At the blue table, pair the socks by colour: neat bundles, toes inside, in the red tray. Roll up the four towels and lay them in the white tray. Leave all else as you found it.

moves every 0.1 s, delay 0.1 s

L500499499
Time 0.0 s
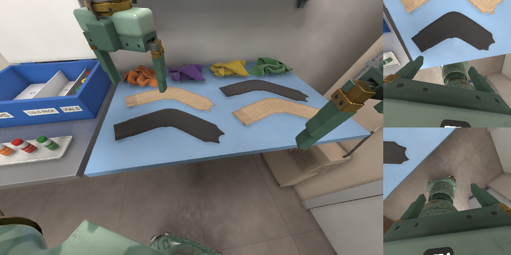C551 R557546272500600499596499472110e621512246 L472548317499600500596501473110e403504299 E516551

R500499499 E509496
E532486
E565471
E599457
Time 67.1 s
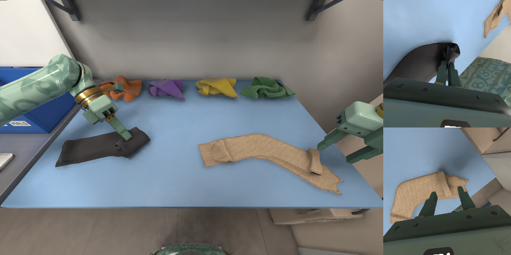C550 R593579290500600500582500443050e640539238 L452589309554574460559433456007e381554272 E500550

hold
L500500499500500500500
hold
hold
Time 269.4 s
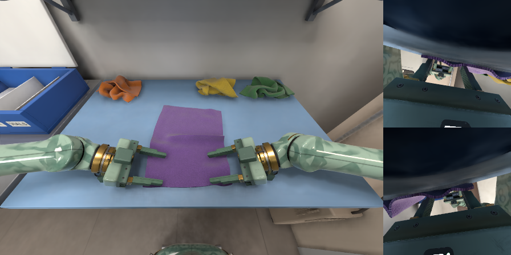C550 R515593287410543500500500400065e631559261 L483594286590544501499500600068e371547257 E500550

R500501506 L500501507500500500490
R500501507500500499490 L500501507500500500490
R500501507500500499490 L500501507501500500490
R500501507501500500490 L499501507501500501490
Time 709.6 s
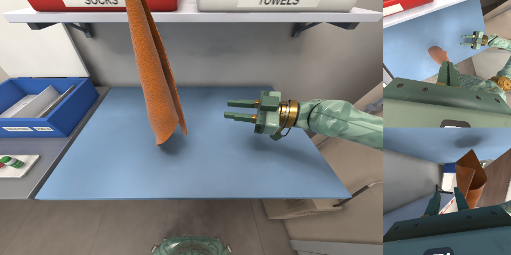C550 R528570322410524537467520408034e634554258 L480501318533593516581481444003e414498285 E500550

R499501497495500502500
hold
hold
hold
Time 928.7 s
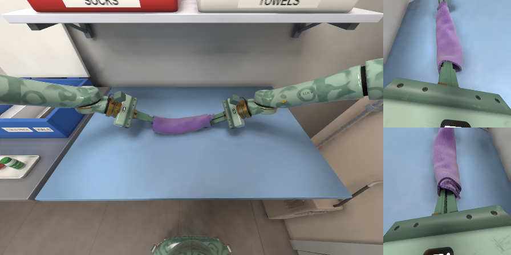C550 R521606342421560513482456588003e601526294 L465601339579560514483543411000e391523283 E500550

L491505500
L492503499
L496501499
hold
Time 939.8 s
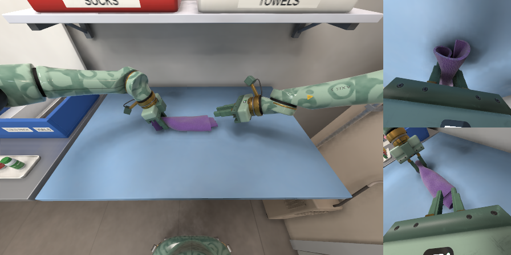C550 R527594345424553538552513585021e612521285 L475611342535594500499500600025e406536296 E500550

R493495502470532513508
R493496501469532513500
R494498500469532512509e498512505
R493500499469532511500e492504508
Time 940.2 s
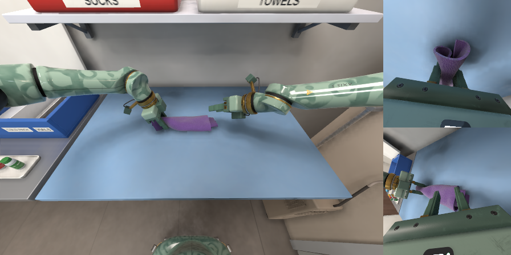C550 R524592346435560547576553537035e614527285 L475611342535594500499500600025e406536296 E500550

R493501497469532510510
R493502496469531509500
R493503494470531508512 L500500499500499500497
R492503493470531507500
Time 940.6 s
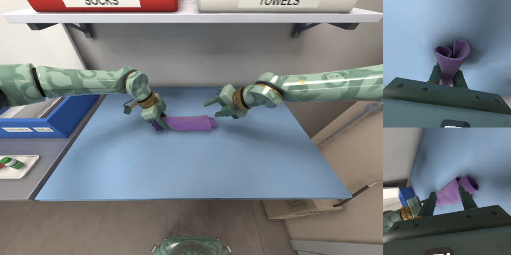C550 R521592345447573544569567472054e610528289 L475611342535594500499500600025e406536296 E500550

R492504492471530506513
R493504492472528505500e483496510
R494503491473527504515 L500500500
R493502491475525503500
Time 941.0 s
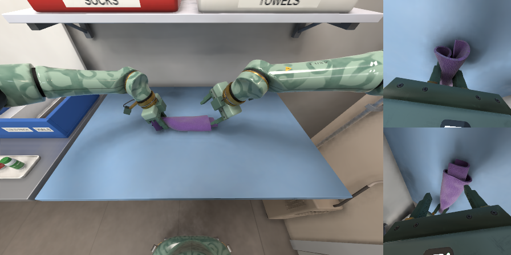C550 R518594342458585530539548421079e603527293 L475611342535594501499500600024e405536296 E500550

R494503492477523503516
R495502493479520502500
R496501494485514501500
R498501497493507500500
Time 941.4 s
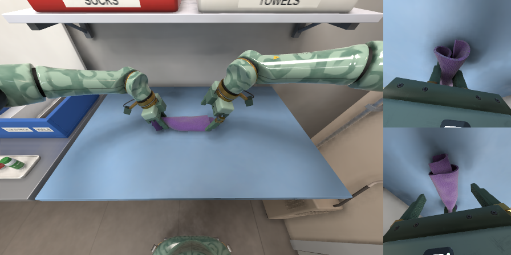C550 R516595339462592513507517402110e597528296 L475611342535594501499500600024e405536296 E500550

hold
hold
hold
hold
R496504504499499500500
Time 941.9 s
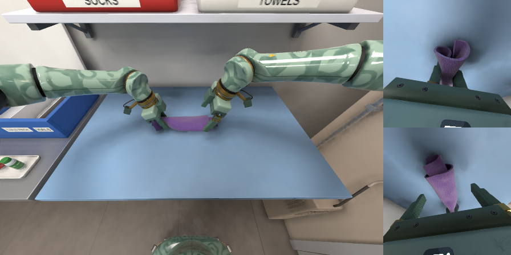C550 R515595338463592510500510401110e596528297 L475611342535594501499500600024e405536296 E500550

R492508508497499500500
R490511509496499501500
R490512509496500501500
R491519507496500500500
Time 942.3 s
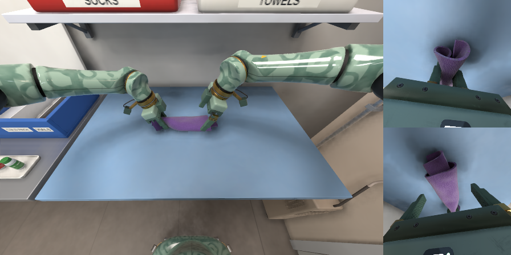C550 R513599341462592506502507400110e592531299 L475611342535594501499500600024e406536296 E500550

R492525504495500500496
R495521502496500500500
R498513501
R500509500
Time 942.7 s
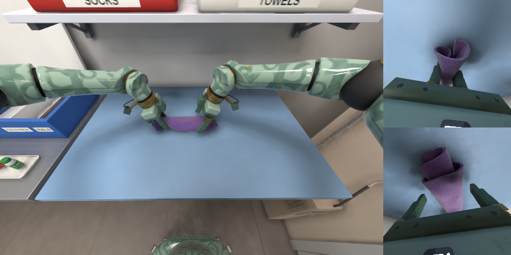C550 R510607343462593500502500400106e586537302 L475611342535594501499500600024e406536296 E500550

R500508499
R500505499
R500501499501500500497
hold
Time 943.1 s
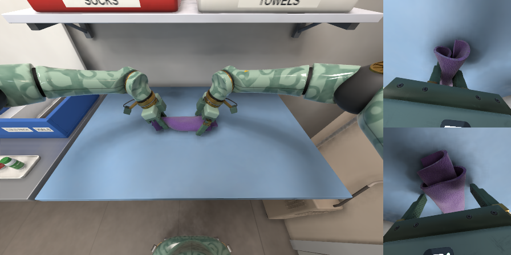C550 R509611343462593499502500400106e586539302 L475611342535594501499500600024e405536296 E500550

R500499500500500500491
hold
hold
hold
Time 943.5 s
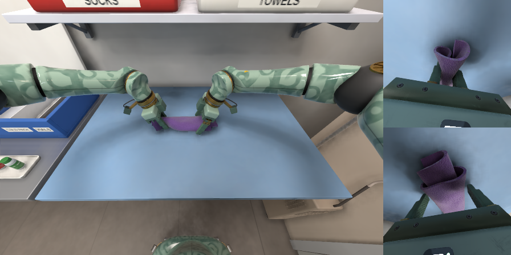C550 R509611343462593499502500400094e586539302 L475611342535594501499500600024e405536296 E500550

R500499499500500500490
hold
hold
hold
R500500499500500500490
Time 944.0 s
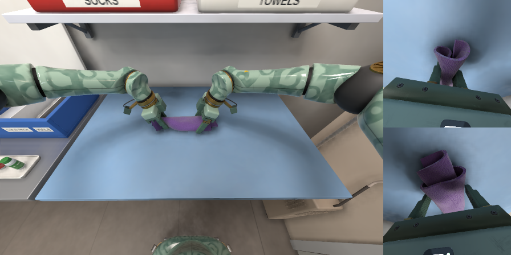C550 R509611343462593499502500400084e586539302 L475611342535594501499500600024e405536296 E500550

hold
hold
hold
R500499499500500500490
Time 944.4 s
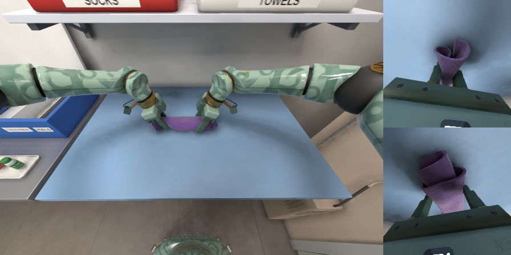C550 R509611343462593499502500400074e586539302 L475611342535594501499500600024e405536296 E500550

hold
hold
hold
R500499500500500500490
hold
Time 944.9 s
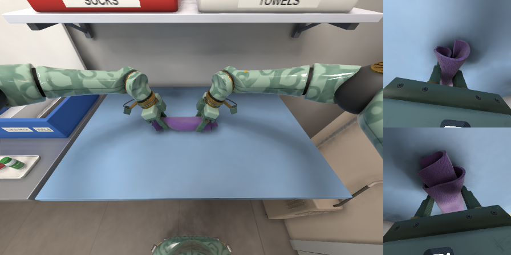C550 R509611343462593499502500400064e586539302 L475611342535594501499500600024e405536296 E500550

hold
R500500499
R500500499500500500490
R500500499
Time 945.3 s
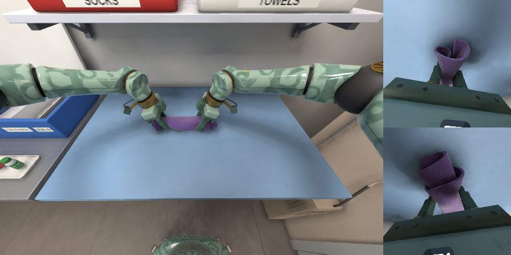C550 R509611343462593499502500400054e586539302 L475611342535594501499500600024e405536296 E500550

hold
hold
R500500499500500500490
hold
R500500499500500500497
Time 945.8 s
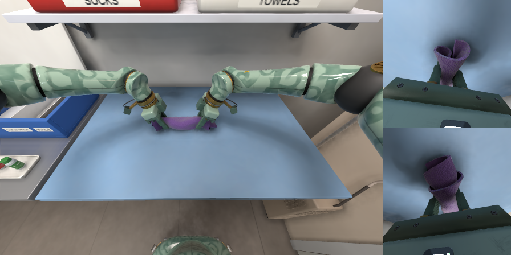C550 R509611343462593499502500400035e586539302 L475611342535594501499500600024e405536296 E500550

hold
hold
hold
R500500500500500500497
hold
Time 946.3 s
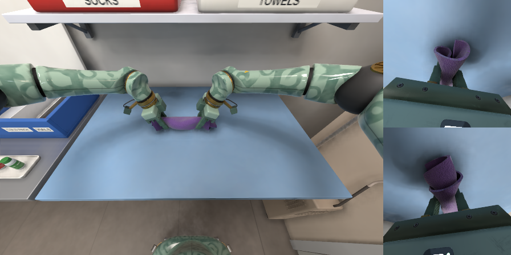C550 R509611342462593499502500400031e586539302 L475611342535594501499500600024e405536296 E500550

R500500500500500500497
hold
R500500500501500500497
hold
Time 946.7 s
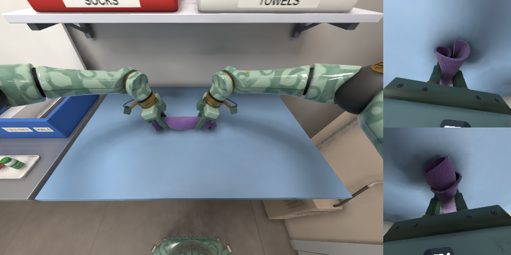C550 R509611343462592499502500400029e586539302 L475611342535594501499500600024e406536296 E500550

hold
R503490493501500499500 L503490493502500501500
R507480487502500499500 L506481487503501501500
R508475484503500500497 L508475484504501500500
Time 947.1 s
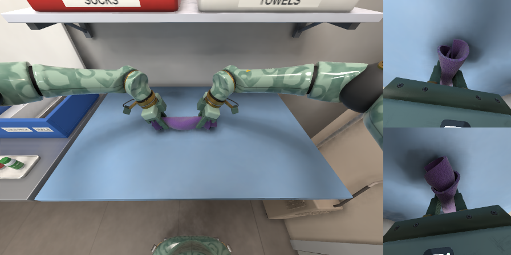C550 R510608341463593501502501400028e587538301 L476609340534594502499498600024e405535295 E500550

R509475484503500500500 L509475484504500500500
R511473485503500500500 L512473485503500500500
R515470485504500500500e520477486 L514470485503500500500e501477496
R516469484504500500500 L516468484504500500500e504476496
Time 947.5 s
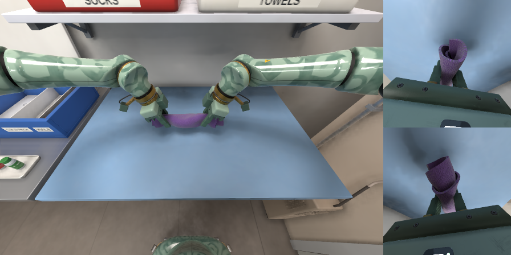C550 R515597335463593506501507400027e595530298 L481598334534594507499493600024e403528293 E500550

R516469483503500500497 L517468483504500500500
R516469484503500500500 L517468484504500500500
R516469485503500500497 L516468485504500500500
R516465489503500499500 L515464489503500500500
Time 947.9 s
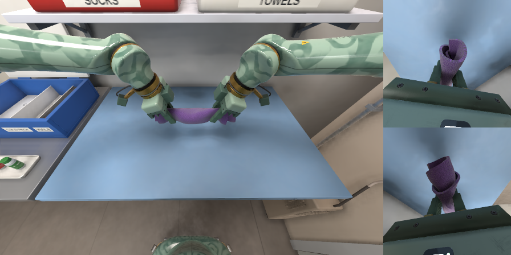C550 R521584328462592512501513401023e604521291 L488584328534593513499487599024e405519292 E500550

R515460494503500499497 L515461494503500500500
R514458497503500500500 L514459496503500500500
R514458497503499500500 L514459496503500500500
R515458496503500500500 L515458496503501500500
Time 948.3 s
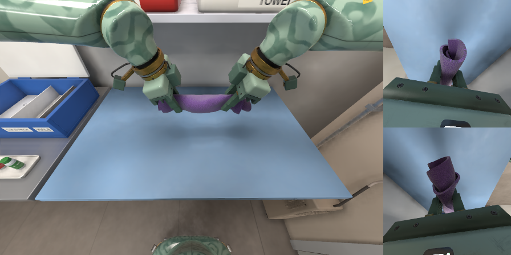C550 R528568326462591516501518402022e611515283 L494568325534592517499482598024e408510290 E500550

R513461497503500500500 L514461497503501500500
R508476498 L509476498
R503491499 L503491499
R500499500
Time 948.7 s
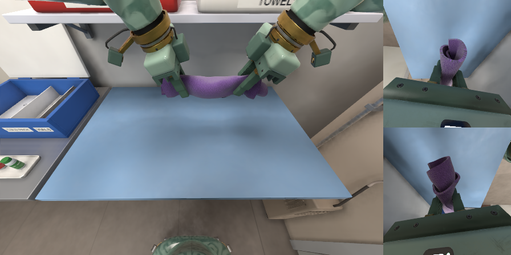C550 R532555325462591519501521402022e614510278 L499555325534592520500479598023e412503288 E500550

hold
hold
R500497499 L500497499
R500493499e499496499 L499493499e500495498
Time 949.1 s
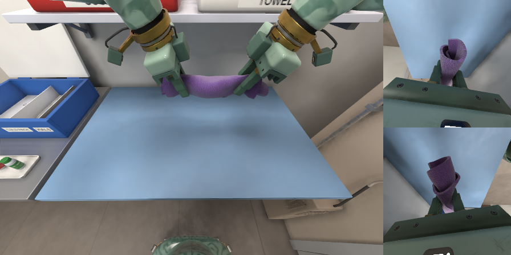C550 R532555325462591519501521402022e614510277 L499555325534592520500479598023e412503288 E500550

R500487499e499493499 L500487499501500500500e500491497
R500482498e499489499 L500482498e501488497
R500479498501500500500e498486498 L500479498e501485496
R500475499e498484497 L500475499e502483495
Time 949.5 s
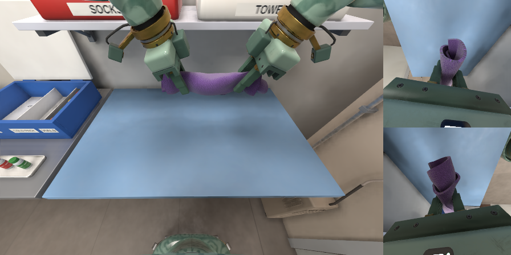C550 R532554328462591519501521402022e614513280 L498554327534592520500479598023e413505290 E500550

R500474499e497484498 L500474499e502483495
R500475499e497482497 L500475499e502482495
R500478499e497481497 L500478499e502481495
R500477499e497480497 L500477499e502480495
